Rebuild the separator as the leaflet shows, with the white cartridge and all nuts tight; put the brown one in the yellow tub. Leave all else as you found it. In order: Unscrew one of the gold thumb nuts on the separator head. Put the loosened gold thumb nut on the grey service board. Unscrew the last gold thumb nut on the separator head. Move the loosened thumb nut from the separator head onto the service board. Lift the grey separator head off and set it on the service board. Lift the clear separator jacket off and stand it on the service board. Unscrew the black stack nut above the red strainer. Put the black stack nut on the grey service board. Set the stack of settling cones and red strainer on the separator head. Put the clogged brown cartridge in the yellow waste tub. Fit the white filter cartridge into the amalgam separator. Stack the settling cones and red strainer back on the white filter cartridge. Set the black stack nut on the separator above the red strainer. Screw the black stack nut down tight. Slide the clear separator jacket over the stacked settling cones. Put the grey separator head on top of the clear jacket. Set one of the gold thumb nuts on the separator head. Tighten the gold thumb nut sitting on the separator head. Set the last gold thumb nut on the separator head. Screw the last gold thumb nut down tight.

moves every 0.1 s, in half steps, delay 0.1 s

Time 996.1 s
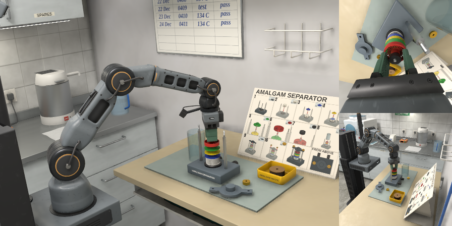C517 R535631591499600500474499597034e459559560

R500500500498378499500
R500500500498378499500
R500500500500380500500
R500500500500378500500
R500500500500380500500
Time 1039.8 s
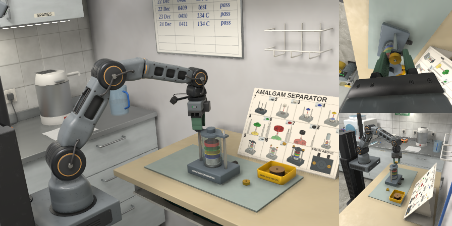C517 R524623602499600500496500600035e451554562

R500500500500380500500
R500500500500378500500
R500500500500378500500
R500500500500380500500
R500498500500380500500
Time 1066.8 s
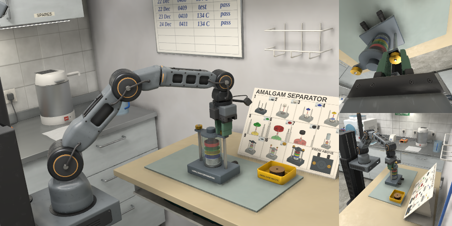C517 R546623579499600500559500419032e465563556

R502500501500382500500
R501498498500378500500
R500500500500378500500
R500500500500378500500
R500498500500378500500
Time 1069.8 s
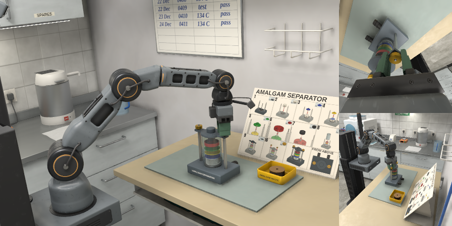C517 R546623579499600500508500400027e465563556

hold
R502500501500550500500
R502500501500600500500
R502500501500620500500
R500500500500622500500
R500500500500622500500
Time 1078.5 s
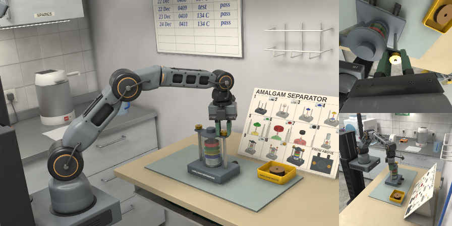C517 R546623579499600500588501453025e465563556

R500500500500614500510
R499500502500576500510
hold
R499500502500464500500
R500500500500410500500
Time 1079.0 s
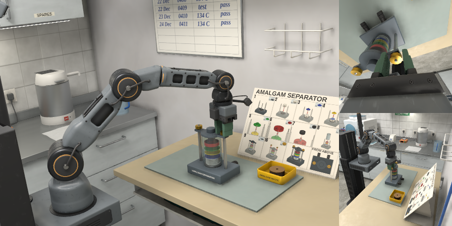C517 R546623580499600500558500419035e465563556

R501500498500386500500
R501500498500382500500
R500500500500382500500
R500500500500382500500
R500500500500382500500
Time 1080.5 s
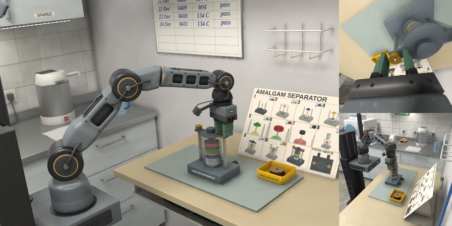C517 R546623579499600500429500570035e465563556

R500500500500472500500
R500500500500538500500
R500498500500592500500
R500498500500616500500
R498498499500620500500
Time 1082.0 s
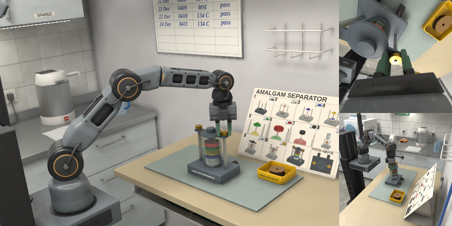C517 R546623579499600500590501457027e465563556

R500500500501574498500
R500500500500528500500
R498500499500506500500
hold
R498500499500502500490
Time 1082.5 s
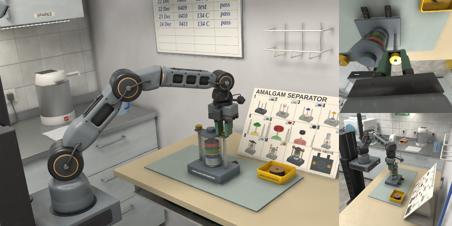C517 R546623580499600500579500439025e465563556

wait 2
R498500499500524500500
R498500499500540500500
R499500502500532500500
R499500502
hold
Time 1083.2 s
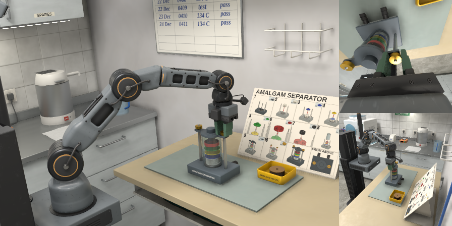C517 R546623579499600500566500425026e465563556

hold
R500500500500502500510
hold
hold
hold
R500498500
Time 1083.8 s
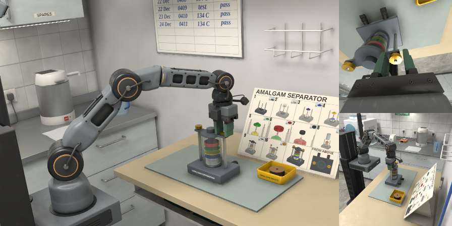C517 R546623579499600500566500425036e465563556

hold
R500488500
R500470500
R494454493500484500540
R484444481500454500540
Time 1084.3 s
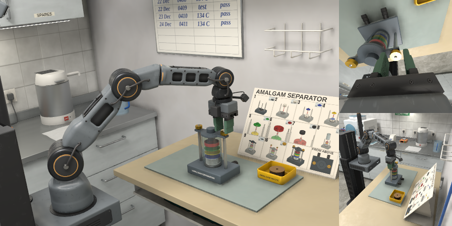C517 R546618579499600500569500427036e464562556

R471442463500434500540
R460448448500432500540
R451458438499438502540
R446466434499442502540
R450478440500450500540
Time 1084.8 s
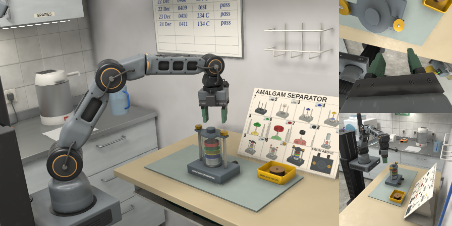C517 R535605565499600500597501477063e452551549

R459488450500460500500
R474496467499474502500
R489500485
hold
R500500500500500500500
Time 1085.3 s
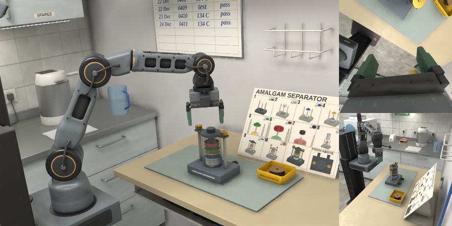C517 R529603558499600500600501497094e445547545

hold
hold
hold
hold
hold
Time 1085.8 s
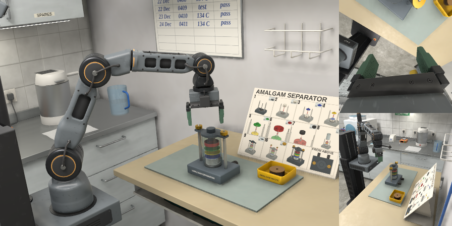C517 R529603558499600500600501498094e445547545

hold
hold
hold
hold
hold
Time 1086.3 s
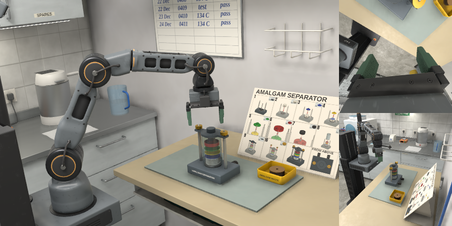C517 R529603558499600500600501498094e445547545

done
